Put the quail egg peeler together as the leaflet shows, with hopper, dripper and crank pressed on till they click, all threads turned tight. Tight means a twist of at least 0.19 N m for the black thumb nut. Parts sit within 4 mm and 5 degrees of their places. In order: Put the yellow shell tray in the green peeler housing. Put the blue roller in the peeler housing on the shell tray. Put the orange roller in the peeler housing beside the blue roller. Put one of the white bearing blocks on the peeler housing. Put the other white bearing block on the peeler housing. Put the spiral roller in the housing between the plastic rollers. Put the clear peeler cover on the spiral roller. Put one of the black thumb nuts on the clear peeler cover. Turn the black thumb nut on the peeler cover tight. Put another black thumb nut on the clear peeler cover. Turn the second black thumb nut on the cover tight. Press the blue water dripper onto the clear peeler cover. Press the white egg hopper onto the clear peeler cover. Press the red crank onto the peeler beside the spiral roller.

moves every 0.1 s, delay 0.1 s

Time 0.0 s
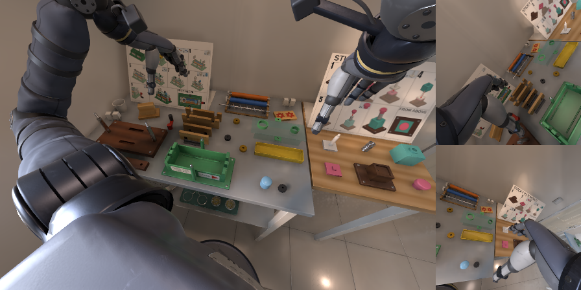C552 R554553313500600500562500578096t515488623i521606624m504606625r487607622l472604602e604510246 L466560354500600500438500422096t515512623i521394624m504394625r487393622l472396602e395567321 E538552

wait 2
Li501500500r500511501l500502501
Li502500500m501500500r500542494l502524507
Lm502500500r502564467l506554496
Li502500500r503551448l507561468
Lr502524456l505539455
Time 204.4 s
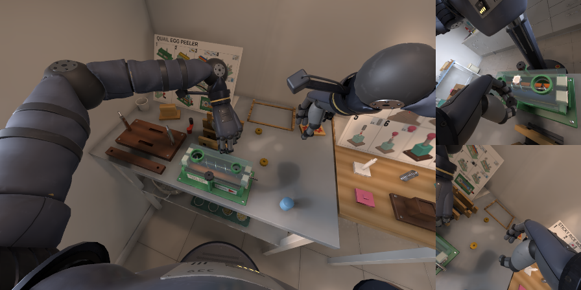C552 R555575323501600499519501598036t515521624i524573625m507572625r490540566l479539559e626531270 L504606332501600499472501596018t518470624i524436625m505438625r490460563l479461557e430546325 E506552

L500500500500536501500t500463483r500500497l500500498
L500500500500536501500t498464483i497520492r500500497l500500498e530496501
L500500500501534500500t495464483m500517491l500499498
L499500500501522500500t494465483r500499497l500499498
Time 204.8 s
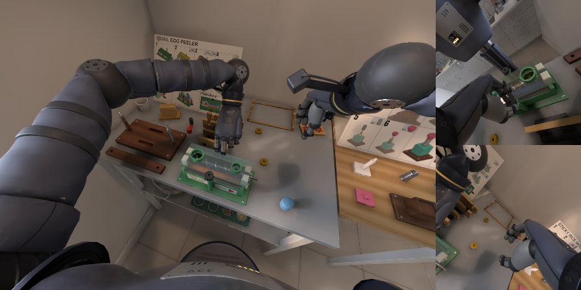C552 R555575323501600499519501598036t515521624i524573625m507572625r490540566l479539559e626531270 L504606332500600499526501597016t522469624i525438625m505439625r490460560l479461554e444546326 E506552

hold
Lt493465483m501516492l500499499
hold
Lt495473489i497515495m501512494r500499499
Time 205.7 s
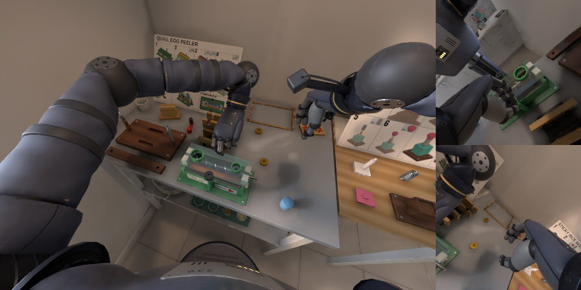C552 R555575323501600499519501598036t515521624i524573625m507572625r490540566l479539559e626531270 L504606332500600500543500590020t522472624i525435625m504437625r490459557l478460552e447545326 E506552

L500500500500462500500t496507500i499495500m501492500r500501504l501501502e472502499
L499500500500453500500t495505500m502494500l501501505
L499500500500451500500t495503500r499499505l500500504e460498496
L500500499500451499500t497500500r500500505l500500503
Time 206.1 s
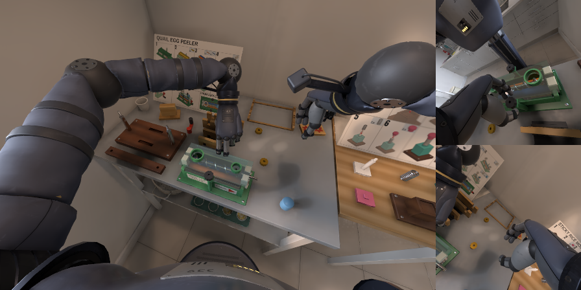C552 R555575323501600499519501598036t515521624i524573625m507572625r490540566l479539559e626531270 L503606332499600500490500599032t518477624i524430625m505430625r491460560l479461555e438546326 E506552

L500499499500455499500t498495500i499504500m501503500r500500505l500500504
L500499499499471499500i500505500
L500499500500489499500i500505500m500504500
Lt500497500i500505500m500504500
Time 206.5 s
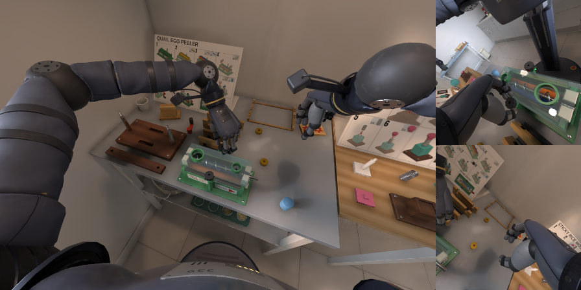C552 R555575323501600499519501598036t515521624i524573625m507572625r490540566l479539559e627531270 L504606332500600499441500581025t515473624i524434625m506432625r490460566l478461559e422546323 E506552

Lt500497500i500505500m500504500
Li500501500m500504501
L500500500500502500500t500502500m500504500e504496501
L500500500500515500500t500492498i499506498m500502499e515498504
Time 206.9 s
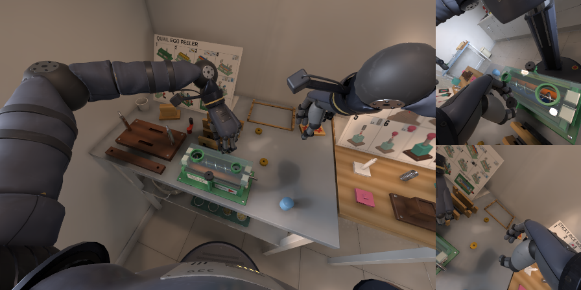C552 R555575323501600499519501598036t515521624i524573625m507572625r490540566l479539559e626531270 L503606332500600500441500581022t515473624i524436626m506436625r490460566l478461559e421546323 E506552

L500500500500529500500t502478493i498513496m500509496r500500497l501500498
L500501501500535500500t502471490i497516495m499512494
L500500500500536500500t501471489i497516495m499513494r500500497l501499497e533502506
L500500500500536501500t500469487i497518493m499514493r500500497l501500497
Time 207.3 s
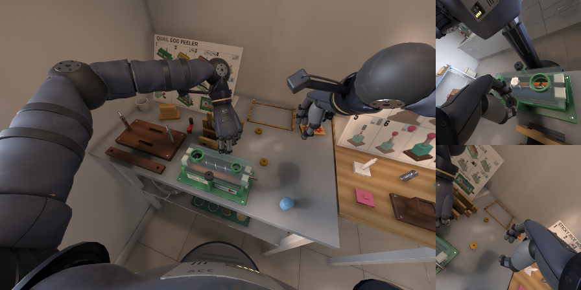C552 R555575323501600499519501598036t515521624i524573625m507572625r490540566l479539559e626531270 L504606332501600500479500598018t519470624i524437626m506438624r490460564l479461558e430547325 E506552

L500500500500536501500t499466484i497521492m500515493e533498503
L499500499500537500500t496465484i497523491r500500497l500500498
L498500500500534500500r500500497l500500498
L498499500500521501500t491466484l500500498e516497500
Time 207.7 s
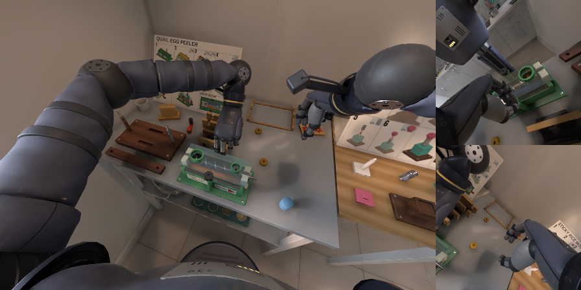C552 R555575323501600499519501598036t515521624i524573625m507572625r490540566l479539559e626531270 L504606332501600499532501595015t525468623i524436626m504441624r491460560l479460555e443547326 E506552

L498499501501508501500t489466483i496523490r500499497l500499498
hold
Lt487468484l500499499
Lt493475490i495517494m501510495
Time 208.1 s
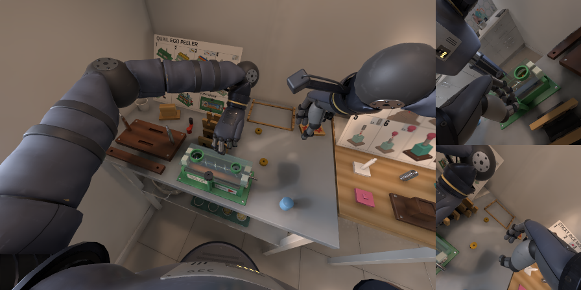C552 R555575323501600499519501598036t515521624i524573625m507572625r490540566l479539559e626531270 L504606332500600499543501590012t526467623i527437626m503441624r491459557l479460552e447546326 E506552

Lt496491498i497505499m501503499
Lt500501500i500499500m500499500r500500501
L498499500t500502500i500498500m500497500
Lt499503500i501497500m500496500
L498499500500500500500t499504500i500496500m500496500
Lt494508500i499494499m501492500r500500502l500502502
